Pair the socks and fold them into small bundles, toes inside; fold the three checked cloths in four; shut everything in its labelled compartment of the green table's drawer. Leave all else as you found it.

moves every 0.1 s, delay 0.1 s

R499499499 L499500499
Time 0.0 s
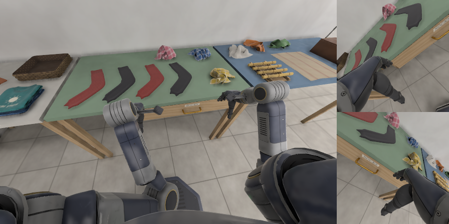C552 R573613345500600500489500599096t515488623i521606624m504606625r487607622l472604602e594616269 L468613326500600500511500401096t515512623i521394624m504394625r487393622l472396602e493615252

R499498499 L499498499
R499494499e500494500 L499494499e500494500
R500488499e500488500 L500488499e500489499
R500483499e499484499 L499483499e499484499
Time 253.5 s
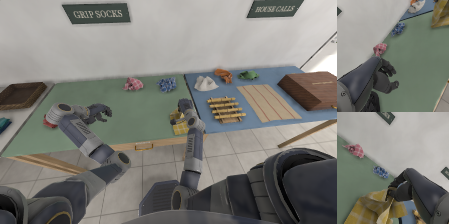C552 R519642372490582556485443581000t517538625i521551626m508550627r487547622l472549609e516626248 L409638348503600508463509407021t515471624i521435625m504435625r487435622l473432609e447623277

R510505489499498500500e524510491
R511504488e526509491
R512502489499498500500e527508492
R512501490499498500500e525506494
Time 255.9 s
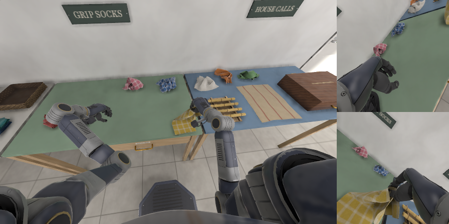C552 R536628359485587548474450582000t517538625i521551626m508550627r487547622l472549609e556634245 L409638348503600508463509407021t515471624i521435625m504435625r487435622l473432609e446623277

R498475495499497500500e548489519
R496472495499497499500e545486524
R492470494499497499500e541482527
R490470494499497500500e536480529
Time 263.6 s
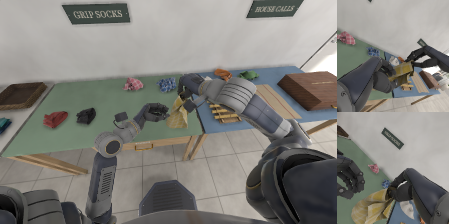C552 R513583341480591537457457579000t517538625i521551626m508549627r487547622l472549609e602590294 L498594323594527520521500402012t515464623i521439624m504435625r487435622l473432610e440633230

L518494498501494498500
L515495498501495498500t499510503
L511496499500496499500
L505498499
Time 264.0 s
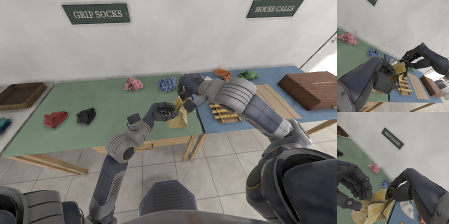C552 R513583341480591537457458579000t517538625i521551626m508549627r487547622l472549609e602590294 L506592323593524528529500404020t515471624i521436625m504436625r487435622l473432610e440634231

hold
hold
hold
L500500499498500499500
L501501499496500498500
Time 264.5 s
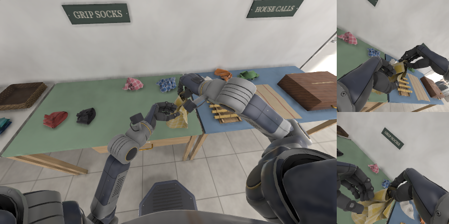C552 R513583341480591537457458579000t517538625i521551626m508549627r487547622l472549609e602590294 L506591323593525529530499405020t515471625i521436625m504436625r487435622l473432610e441634232

L503503500493500498500
L505503501491500497500
L506502501490500496500
L506503500490500497500
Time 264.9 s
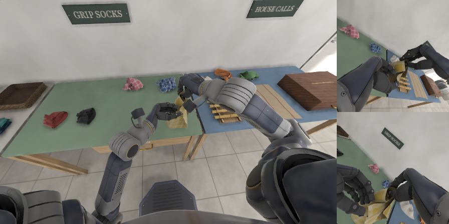C552 R513583341480591537457457579000t517538625i521551626m508549627r487547622l472549609e602590294 L508593324594524526530487405020t515471625i521436625m504436625r487435622l473432610e444634235

L507502501492500498500
L509501501494500498500
L510501501494500498500
L510501501495500498500
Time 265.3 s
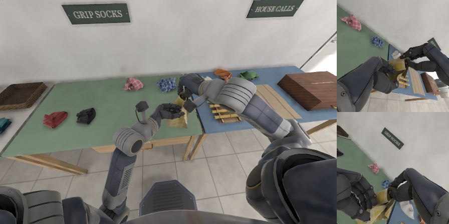C552 R513583341480591537457458579000t517538625i521551626m508549627r487547622l472549609e602590294 L512594325594523523529475408020t515471625i521436625m504436625r487435622l473432610e450634239

L509500501496500499500
L507500501
L504500500499500500500
hold
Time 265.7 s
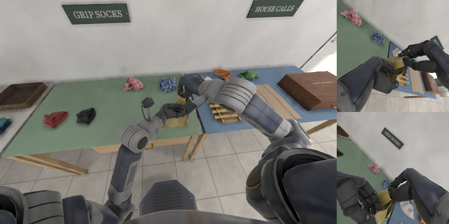C552 R513583341480591537457457579000t517538625i521551626m508549627r487547622l472549609e602590294 L516594325595523522529470409020t515471625i521436625m504436625r487435622l473432610e454633242

hold
hold
hold
hold
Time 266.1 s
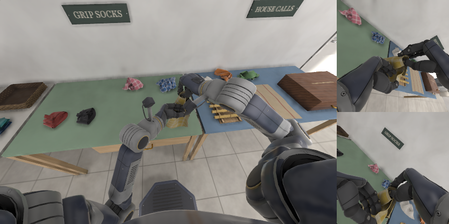C552 R513583341480591537457457579000t517538625i521551626m508549627r487547622l472549609e602590294 L516594325595523522529469409020t515471625i521436625m504436625r487435622l473432610e454633242

hold
hold
hold
hold
L499499498t500506500i500493500m500493501r500494500l500494500
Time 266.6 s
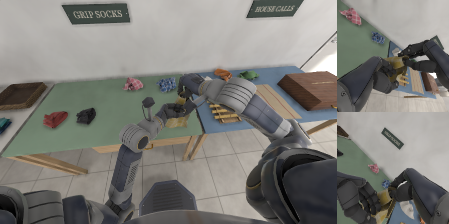C552 R513583341480591537457457579000t517538625i521551626m508549627r487547622l472549609e602590294 L516594325595523522529469409020t515471625i521436625m504436625r487435622l473432610e454633242

L500499497t500509500i500491500m500491501r500491500l500492500
L500498496i500492500m500492500
L500498496
L500499496
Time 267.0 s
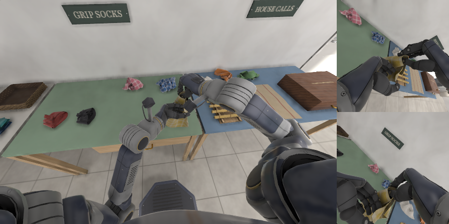C552 R513583341480591537457457579000t517538625i521551626m508549627r487547622l472549609e602590294 L516594325595523522529469409037t515479625i521427625m504427625r487426622l472425610e454633242

L500499496
L500498496
hold
L500499498
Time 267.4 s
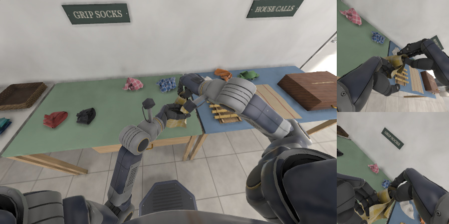C552 R513583341480591537457457579000t517538625i521551626m508549627r487547622l472549609e602590294 L517593324595523522529469409039t515480624i521426625m504426625r487426622l472424610e454634241

hold
hold
hold
hold
